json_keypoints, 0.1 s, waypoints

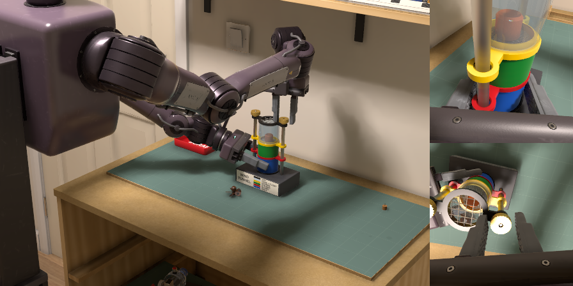R 660 -149 216, 0 0 -100, 34 -94 0, 33. L 656 -101 78, 36 -88 -31, -93 -37 0, 54. Base. Camera -756 -1175 910, 68 61 -40, 67 -74 0
{"right": {"points": [660.3, -148.7, 335.8, 650.9, -124.0, 215.7, 668.8, -174.2, 215.8]}, "left": {"points": [613.2, 4.9, 115.5, 621.4, -114.9, 78.4, 690.4, -87.0, 78.4]}, "base": [0.0, 0.0, 0.000]}

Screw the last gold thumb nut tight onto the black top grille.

{"right": {"points": [660.4, -149.6, 335.2, 651.1, -134.2, 215.3, 669.0, -164.6, 215.2]}, "left": {"points": [614.0, 5.2, 114.9, 625.7, -112.9, 78.1, 685.8, -89.3, 77.9]}, "base": [0.2, 0.3, 0.000]}
